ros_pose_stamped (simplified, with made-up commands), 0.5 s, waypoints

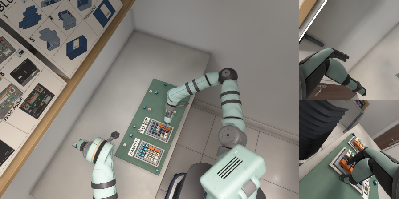R 373 -299 904, -1 1 -100, 1 100 1, 19, tips 12 18 104, 12 65 107, 5 36 62. L 569 70 1300, 0 0 -100, -100 0 0, 81, tips 13 10 103, 18 -89 104, 3 -90 105. Base. Camera 262 160 2113, 20 -41 -89, -92 -40 -3
right_pose: {position: {x: 0.3728, y: -0.2988, z: 0.9039}, orientation: {x: -0.006, y: -1.000, z: -0.007, w: 0.003}}
right_gripper: {position: 0.0194}
right_thumb: {thumb_x: 0.0123, thumb_y: 0.0183, thumb_z: 0.1044}
right_index: {index_x: 0.0123, index_y: 0.0645, index_z: 0.1067}
right_middle: {middle_x: 0.0053, middle_y: 0.0362, middle_z: 0.0623}
left_pose: {position: {x: 0.5688, y: 0.0698, z: 1.3004}, orientation: {x: -0.707, y: 0.707, z: 0.001, w: 0.002}}
left_gripper: {position: 0.0806}
left_thumb: {thumb_x: 0.0127, thumb_y: 0.0103, thumb_z: 0.1033}
left_index: {index_x: 0.0178, index_y: -0.0890, index_z: 0.1043}
left_middle: {middle_x: 0.0034, middle_y: -0.0895, middle_z: 0.1052}
base: {forward: 0.0000, left: 0.0000, turn_left: 0.000}

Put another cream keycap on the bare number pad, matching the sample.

right_pose: {position: {x: 0.3680, y: -0.3641, z: 0.9076}, orientation: {x: 0.135, y: -0.991, z: -0.002, w: -0.001}}
right_gripper: {position: 0.0177}
right_thumb: {thumb_x: 0.0124, thumb_y: 0.0182, thumb_z: 0.1044}
right_index: {index_x: 0.0124, index_y: 0.0604, index_z: 0.1050}
right_middle: {middle_x: 0.0053, middle_y: 0.0362, middle_z: 0.0624}
left_pose: {position: {x: 0.5670, y: 0.0705, z: 1.3018}, orientation: {x: -0.707, y: 0.707, z: 0.000, w: 0.002}}
base: {forward: -0.0001, left: 0.0001, turn_left: 0.000}
